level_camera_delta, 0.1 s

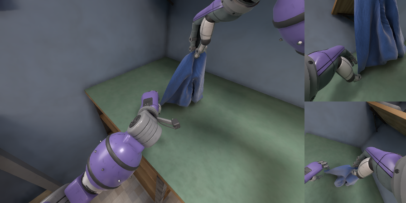R 130 134 361, -2 100 10, -19 -10 98, 0, tips 15 42 123, 21 55 125, 4 52 124, -12 49 122. L 23 362 380, 23 80 55, 16 53 -83, 38, tips 15 -20 125, 21 -74 125, 4 -73 125, -12 -74 122. Base. Head 5 42. Camera 410, 0 67 74, 100 0 0

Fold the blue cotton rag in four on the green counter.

R500500500t501513495i499491497m500498499r500500500 L501503502500500500499t500500500i500501500m500499500r500501500
